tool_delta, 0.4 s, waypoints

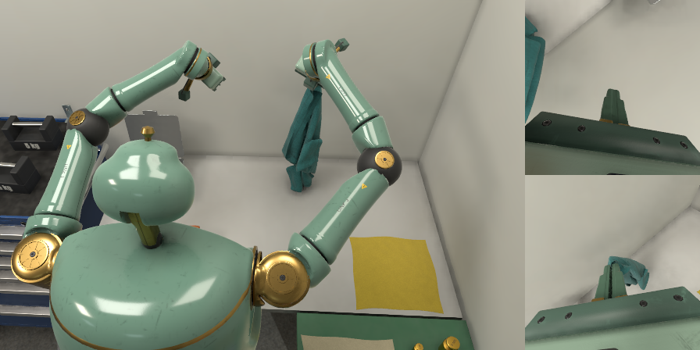R 145 667 975, 7 75 66, 84 31 -44, 2. L -149 673 1012, 15 69 70, -70 -43 57, 0. Base. Camera 1131, -1 74 68, 100 1 0

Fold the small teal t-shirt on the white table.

R500499499500500500498 L500500500 B500500500
